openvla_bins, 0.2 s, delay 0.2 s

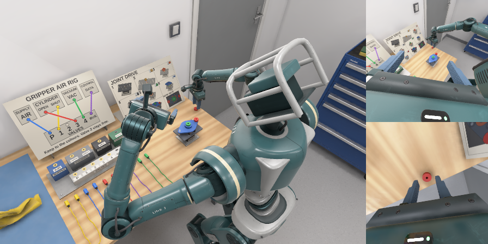R 83 -106 1472, -1 70 72, -43 -65 63, 42. L -83 -53 798, 16 -32 93, 93 36 -4, 110. Base. Camera 1818, 2 -70 -71

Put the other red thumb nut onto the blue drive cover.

128 135 135 128 128 128 97 128 128 128 128 128 128 255 128 128 128
